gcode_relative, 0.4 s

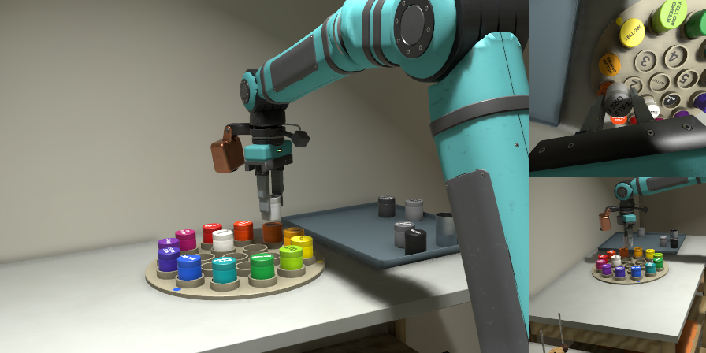R 793 -11 106, 0 0 -100, -59 81 0, 40. Camera -281 459 362, 91 -39 -17, -40 -92 -5

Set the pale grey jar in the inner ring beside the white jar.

G91 G1 X-2.0 Y23.6 Z-4.9 A0.0 B0.0 C0.0 S33.2
